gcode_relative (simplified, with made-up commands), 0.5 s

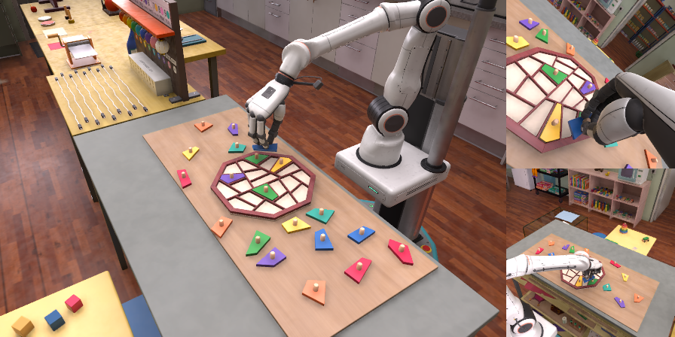R 500 -113 95, 1 -2 -100, 99 11 1, 3, tips 22 55 177, 34 81 178, 9 78 178, -14 59 87, -30 57 78. Base. Camera 1097 796 797, -41 -69 -60, -85 52 -1

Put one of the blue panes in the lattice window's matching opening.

G91 G1 X-24.2 Y76.5 Z-9.2 A-0.1 B-0.2 C28.7 S0.1
M100 (thumb) -1.0 -0.7 0.1
M100 (ring) 0.2 0.2 -1.2
